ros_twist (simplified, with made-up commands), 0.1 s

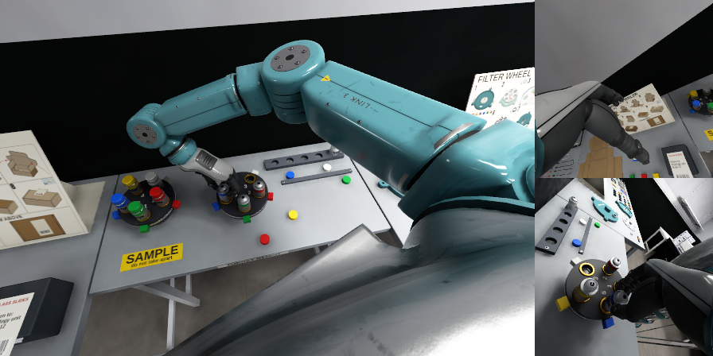R 423 -95 131, 0 -1 -100, -75 -66 0, 24, tips 15 26 124, 24 65 125, 6 65 125. L 446 351 528, 0 0 -100, -100 0 0, 96, tips 15 12 123, 21 -106 124, 4 -106 125. Base. Head -31 54. Camera 105 -38 589, 51 -31 -81, -52 -85 0

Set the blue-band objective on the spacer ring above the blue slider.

right_twist: {linear: {x: -0.002, y: -0.002, z: -0.023}, angular: {x: 0.00, y: 0.00, z: 0.00}}
right_gripper: {position: 0.009}
right_thumb: {thumb_x: 0.000, thumb_y: 0.000, thumb_z: 0.000}
right_index: {index_x: 0.000, index_y: 0.000, index_z: 0.000}
right_middle: {middle_x: 0.000, middle_y: 0.000, middle_z: 0.000}
left_twist: {linear: {x: 0.000, y: 0.000, z: 0.000}, angular: {x: 0.00, y: 0.00, z: 0.00}}
left_gripper: {position: 0.096}
left_thumb: {thumb_x: 0.000, thumb_y: 0.000, thumb_z: 0.000}
left_index: {index_x: 0.000, index_y: 0.000, index_z: 0.000}
left_middle: {middle_x: 0.000, middle_y: 0.000, middle_z: 0.000}
cmd_vel: {linear: {x: 0.000, y: 0.000}, angular: {z: 0.00}}
head: {pan: 0.00, tilt: 0.00}
